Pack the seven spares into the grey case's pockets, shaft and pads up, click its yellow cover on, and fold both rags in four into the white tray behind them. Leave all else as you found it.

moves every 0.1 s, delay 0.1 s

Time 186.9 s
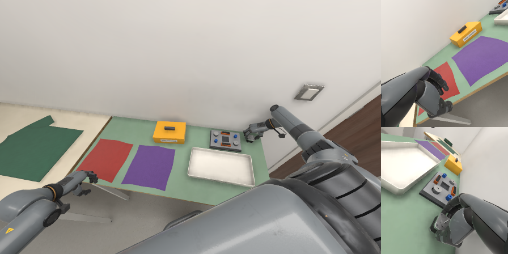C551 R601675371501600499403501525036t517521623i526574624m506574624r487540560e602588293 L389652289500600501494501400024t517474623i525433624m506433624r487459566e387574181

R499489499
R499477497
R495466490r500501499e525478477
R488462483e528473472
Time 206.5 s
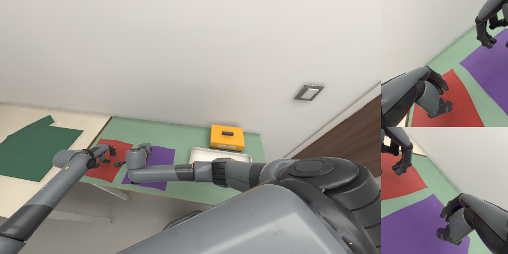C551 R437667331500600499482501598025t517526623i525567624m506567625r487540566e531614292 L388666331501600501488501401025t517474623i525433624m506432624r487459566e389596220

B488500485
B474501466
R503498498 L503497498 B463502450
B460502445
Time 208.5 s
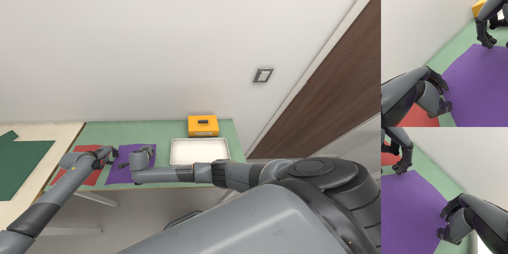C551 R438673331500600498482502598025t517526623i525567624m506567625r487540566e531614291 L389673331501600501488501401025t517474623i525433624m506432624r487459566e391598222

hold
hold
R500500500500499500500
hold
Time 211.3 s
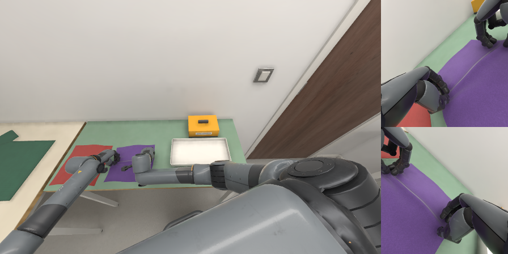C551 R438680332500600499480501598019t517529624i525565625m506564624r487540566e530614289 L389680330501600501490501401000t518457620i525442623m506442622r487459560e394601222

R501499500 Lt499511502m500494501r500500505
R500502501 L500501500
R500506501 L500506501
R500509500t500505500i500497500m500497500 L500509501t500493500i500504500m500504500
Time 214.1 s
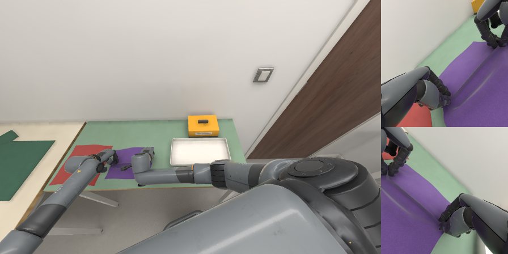C551 R438677331500600499480501598000t516541623i524553625m506552624r487541558e531614290 L389677330501600501490501401000t516463625i524449625m506449625r487459558e394601222

R501451500r500501499 L502451499r500499499
R502447501r500501499 L502447501
R504451508r500501499e503493512 L504451508
R508464524500498499500e507489521 L509463522499499500500
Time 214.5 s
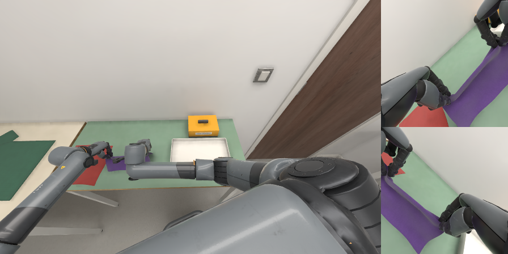C551 R438656332500600499480501598000t516541623i524553625m506552624r487542557e533614293 L390657331501600502490502401000t516463625i524449625m506449625r486458556e388595219

R513477539500497499500e513484529 L514476534499498500500
R517489547499497500500e514487524 L518489542500497500500
R518497548499497500500e512491515 L520497543500497500500
R516500542500497500500 L518500537500497500500
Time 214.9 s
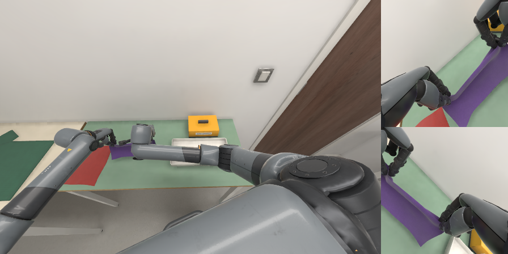C551 R444648349501600499476502597000t516541623i524553625m506552624r486543556e537608302 L396648346501600501493501400000t516463625i524449625m506449625r486458556e389594229

R513500535 L514499530
R509500525500498500500 L509500522501498500500
R505500517 L506500515
R503500508
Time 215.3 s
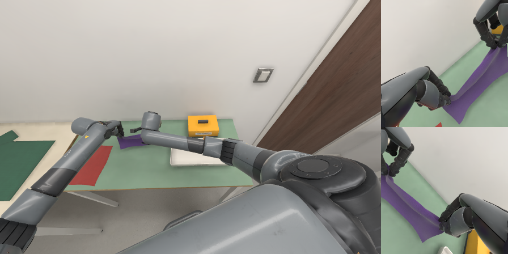C551 R449648363501600498472502596000t516541623i524553625m506552624r486543556e540605307 L402648358501600501496501400000t516463625i524449625m506449625r486458556e395596243

R501500502
L500500499
hold
hold
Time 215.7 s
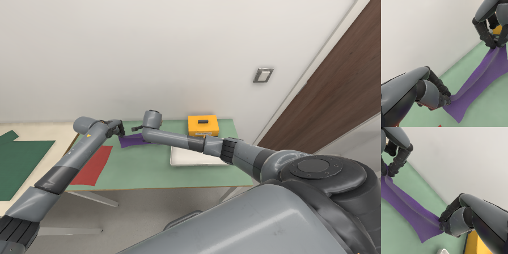C551 R449648364501600499472502596000t516541623i524553625m506552624r486543556e540605308 L402648359501600501496501400000t516463625i524449625m506449625r486458556e396596245

hold
hold
hold
hold
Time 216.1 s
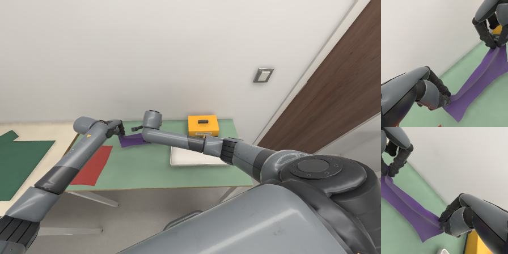C551 R449648364501600499472502596000t516541623i524553625m506552624r486543556e540605307 L402648359501600501496501400000t516463625i524449625m506449625r486458556e396596244

hold
hold
hold
hold
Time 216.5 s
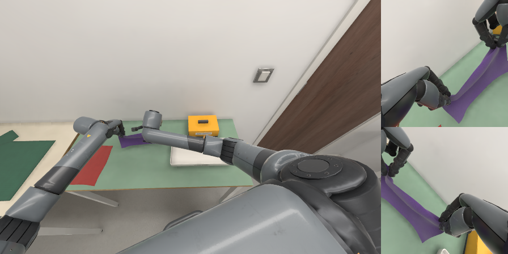C551 R449648364501600499472502596000t516541623i524553625m506552624r486543556e540605308 L402648359501600501496501400000t516463625i524449625m506449625r486458556e396596245

hold
hold
hold
hold
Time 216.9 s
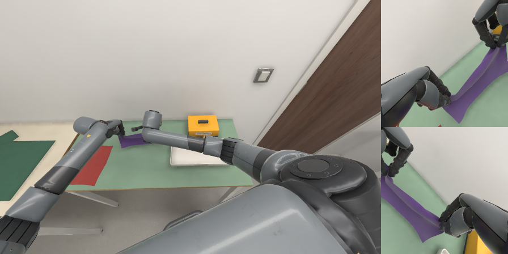C551 R449648364501600499472502596000t516541623i524553625m506552624r486543556e540605308 L402648359501600501496501400000t516463625i524449625m506449625r486458556e396596245

hold
hold
hold
hold
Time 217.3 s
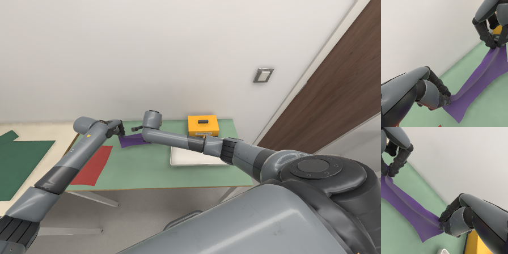C551 R449648364501600499472502596000t516541623i524553625m506552624r486543556e540605308 L402648359501600501496501400000t516463625i524449625m506449625r486458556e396596245

hold
R502508494 L501509495
R503518487501500501500 L502518488
R504522476 L503523476
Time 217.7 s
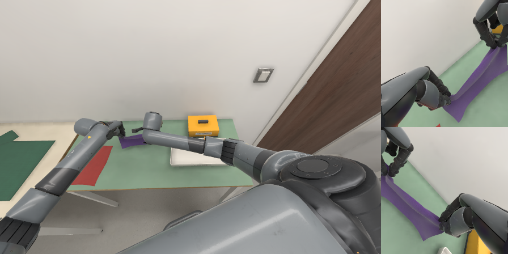C551 R450651362501600499472501596000t516541623i524553625m506552624r486543556e541605307 L402651357501600501496501400000t516463625i524449625m506449625r486458556e396596244

R505522466 L504522466500499501500
R505522460502500500500e513514483 L505522460501499501500
R505520459504500500500 L504520459503500500500
R504521464506500501500 L504521464507500500500
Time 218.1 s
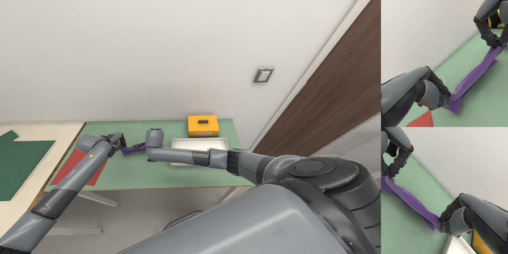C551 R451660348500600502472498596000t516541623i524553625m506552624r486543556e546611300 L404660343500600502497503400000t516463625i524449625m506449625r486458556e395601231

R503523470509500501500 L503522470510500501500
R503523474511500501500 L503523474511500502500
R503522476512500501500 L503522476511500501500
R503521477511500501500 L503522477511500501500
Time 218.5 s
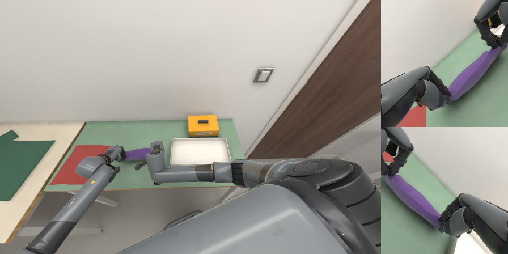C551 R453669335498599516473484595000t516541623i524553625m506552624r486543556e550616292 L405669331498599517497517401000t516463625i524449625m506449625r486458556e399606213

R503520477511500502500 L502520477512500502500
R503516476511500502500e501504490 L503517476511500501500
R503511475509500501500 L503512476509500501500
R503507479507500501500 L502508478507500501500
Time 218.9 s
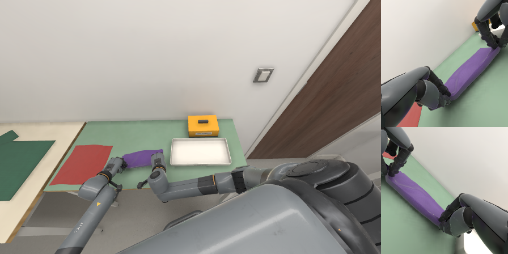C551 R454677326496595532474468591000t516541623i524553625m506552624r486543556e551619286 L406677321497594533497533406000t516463625i524449625m506449625r486458556e409612200

R502505483505500501500 L502505482506500501500
R501502491503500500500 L501502491
hold
hold
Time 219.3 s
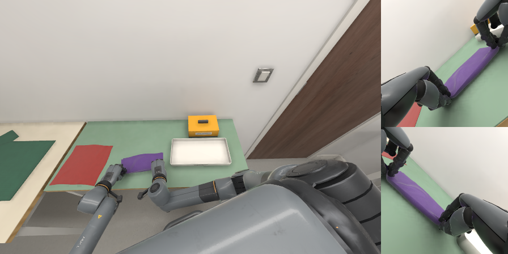C551 R455678320495592538474462589000t516541623i524553625m506552624r486543556e551620283 L407678315495592539496539408000t516463625i524449625m506449625r486458556e416613192

L500501501500500500500
R500500500
hold
hold
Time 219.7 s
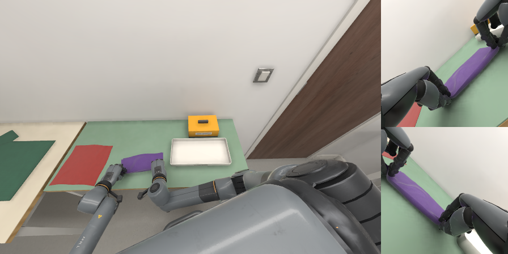C551 R455678320495592538474462589000t516541623i524553625m506552624r486543556e551620283 L407678315495592539496539408000t516463625i524449625m506449625r486458556e416613192

R500500499t504528486 L500500499i499517492
R500499498t503520491i499489495m500494496r500499502 Lt503475489i499509496m500508494r500501502
R500498498t501502497i500502498m500505499r500499505 L500499498t502493496i500497499m500496498r500502506
R501498498t501490500i501512501m500512501r500496507 L500498497t501507499i501488500m500488500r500501507
R501497498t500488501i501511500m500512502r500498507 L500497497t501510500i501487501m500488501r500500507
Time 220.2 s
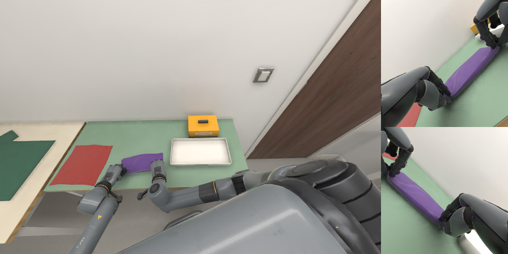C551 R455678319495592538474462589000t516541623i524554625m506553623r487542558e551620283 L407678314495592539496539408000t516462624i524447625m506447624r487459559e416613191

R500496498499500500500t500488502i501509500m500509502r500500506 L500495498t500511501i501488500m500490501r500500505
R500492499496500500500t500495500i500502499m500503500 L500491500496500499500t500505500i500496499m500497500r500501503
R500486501491500499500t500499500 L500486502491500499500t500501500i500500499
R500479504486500498500 L499479504486500499500
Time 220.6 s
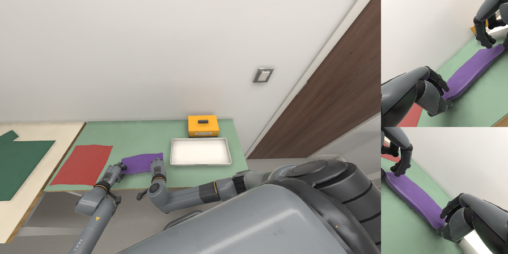C551 R455676319495593536474464590020t517529624i525565625m506565625r487540566e552620283 L407676313496593537497537407021t517472624i525434625m506435625r487459566e414611190

R499475506484499497500e504497508 L499475505484501499500
R498479508486494497500 L501477503485506499500
R497486510489488497500t500497500i500503500m500503500 L503485500488512500500t500503500i500497500m500497500
R496493511493484497500 L503493498492516501500
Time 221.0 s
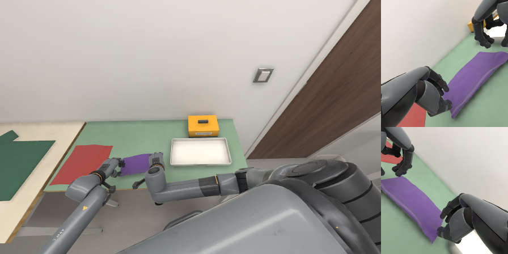C551 R455667320498599515469485594019t517529624i525565624m506565624r487540567e554619286 L407667314498598517493517402020t517471624i525435624m506435625r487460567e398601196

R495498510497482498500 L504498497496518501500t500502500
R496500511498482498500 L504500496498519501500
R496501510498482498500 L504500496498519501500
R495500510498481499500e507486522 L504500496498519501500
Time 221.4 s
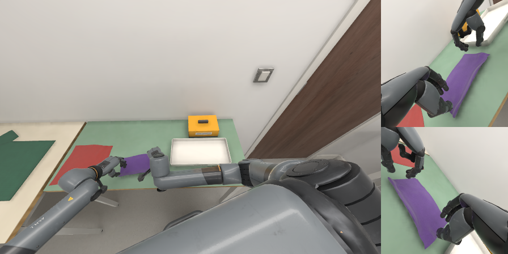C551 R453665324499600507445493583025t517526624i525568624m506568624r487540567e557615293 L409665313499600509468509406025t517474624i525433624m506432625r487460567e385588204

R495501511498481499500 L504500496498519501500
R496501512498481499500 L504500497497519500500
R496501511498481499500 L504501497497519500500
R496501510498481499500 L504501497498519500500
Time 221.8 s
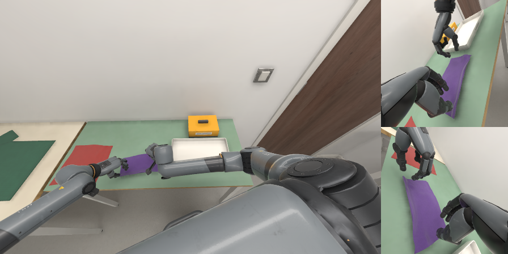C551 R451666329500600505424497564025t517526624i525568624m506568624r487540567e559609302 L411665311499600506442505418025t517474624i525432624m506432625r487460567e378576213

R496501510497481499500 L505500496498520500500
R495501510497482499500 L506500497497520500500
R493501510498481499500 L507501498497519500500
R490504509498481500500 L510503501498519500500
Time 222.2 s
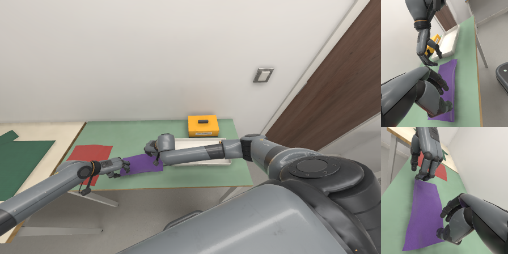C551 R449667333501600501408500540025t517526624i525568624m506568624r487540567e558601311 L413666309500600503421502439025t517474624i525432624m506432625r487460567e377574219

R486505508498482500500 L515505504499519500500
R479508506499481500500 L521508508499519500500
R473510504499482500500 L525510512499519500500
R471511502499484500500 L527511513499517500500
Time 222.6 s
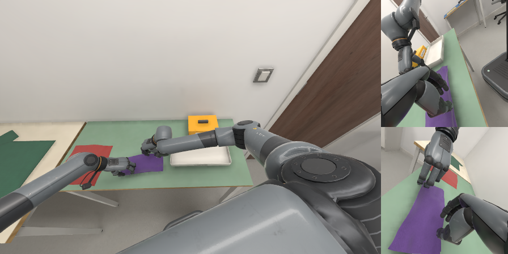C551 R442669336501600500401501512025t517526624i525568624m506568624r487540567e549593319 L419668311500600502407501464025t517474624i525432624m506432625r487460567e380579227

R473511501500486499500 L526510513499514500500
R480508500500489499500 L521507511500511500500
R486505500500492500500 L515505507500508500500
R493502500 L508502503
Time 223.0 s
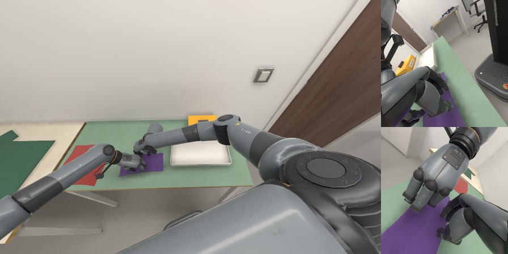C551 R431674337502600499400502491025t517526624i525568624m506568624r487540567e533588320 L430672316501600500401501485025t517474624i525432624m506432625r487460567e386585239

L503501501
hold
hold
R494506501500499501500 L496507503e502500505
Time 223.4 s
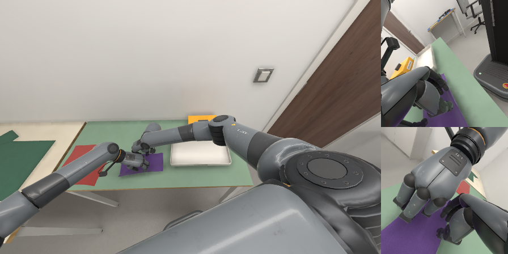C551 R429675337502600499401502488025t517526624i525568624m506568624r487540567e529588319 L432673317500600500401500488025t517474624i525432624m506432625r487460567e387586241

R490512503 L493513506
R492514503500499501500 L495514505
R497512501 L498512501
R500509500 L500510500
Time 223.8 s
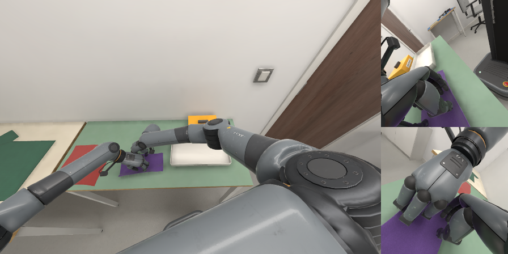C551 R426679338501600499401501486025t517526624i525568624m506568624r487540567e524590316 L430678319501600500401501488025t517474624i525432624m506432625r487460567e389588243

R501506500 L501507500
R501506500 L501505500
R501507500 L500505500
R501507500
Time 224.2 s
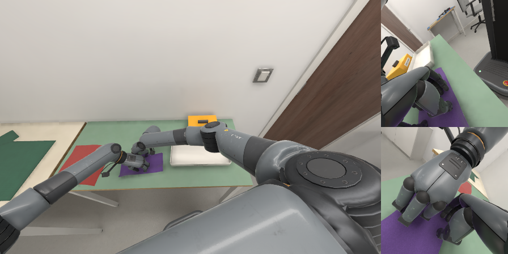C551 R425681338500600500401500486025t517526623i525567624m506568624r487540567e521591315 L430680320500600501401500488025t517474624i525433624m506433624r487460567e390589245

L499505500
Li500499501
Ri500501501
Rt500503500i500499500m500498500 Lt500496500i500501501m500502501
R501506500t500505500i500496500m500496500 Lt500494500i500505500m500504500
R501505500m500496500 L499504500m500505500
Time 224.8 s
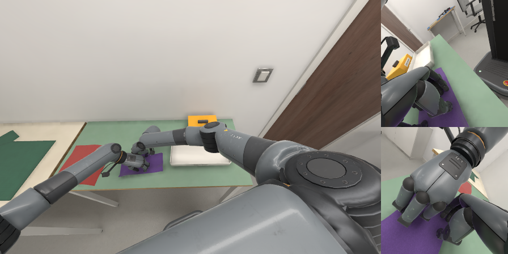C551 R425681339500600500401500486025t517526623i525567624m506567624r487540567e521591315 L430680320501600501401501488024t517474624i525434625m506433624r487460567e390589245

Rt500505500i500496500m500496500 Lt500494500i499506500m500505500
Rt501505500i500496500m500496500 Lt500495500m500505500
Ri500496500m500496500 Lt501488497i500506498m500505498r500500499
R501504500t501497500i500504500m500505500 L498504499500500500500t502483494i499508497m500507497r500500498
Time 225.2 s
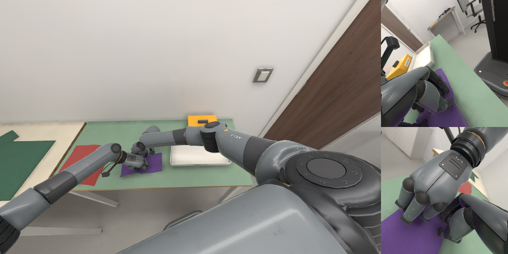C551 R425681338500600500401500486017t516530624i525563624m506562624r487540567e521591315 L430680320501600501401501488014t516469624i525439625m506439625r487460567e390589245

R501500500t501493500i501509500m500508500 L499500499t501491496i500503498m500501498
R501497501t500492500i501510500m500508500e503495505 L499495499t501506500i501495500m500493501r500499500
R501495501t500493500i501508500e502495506 L500494500t500516503i501489501m500487502r500500502
Rt500498500i500502500 L500496500t500515503i501490501
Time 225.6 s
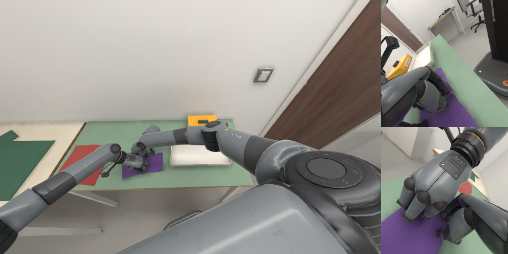C551 R426680338501600499401500486028t517525624i526569624m506568624r487540567e523590315 L430680319501600501401501488002t517460621i525441623m506441623r487460565e390589243

Rt500501500i500498500
R500501500t500502500 L500501500
R500505501i500498500 L500505501t500502500
R501509500t500503500i500498500m500498500 L500509500t500495500i500502500m500502500
